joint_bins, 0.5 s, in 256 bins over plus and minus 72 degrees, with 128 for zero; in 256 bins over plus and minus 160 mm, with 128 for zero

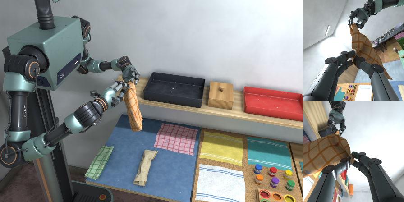R joints 1 36 131 105 -55 -45, 429 -93 1378, 29 96 -2, 4 1 100, 0, tips 0 -7 146, 12 3 147, -12 1 146. L joints -19 24 132 100 -47 -27, 409 84 1299, 47 -88 7, -54 -35 -77, 0, tips 0 4 146, 12 -3 147, -12 -4 147. Torso joints 939. Base. Camera 754 -1015 1975, -18 80 -56, 97 23 2

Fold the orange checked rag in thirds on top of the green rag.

103 136 135 126 152 115 1 128 128 128 128 128 128 128 128 128 119 129 132 121 135 110 0 128 128 128 128 128 128 128 128 128 128 128 128 128
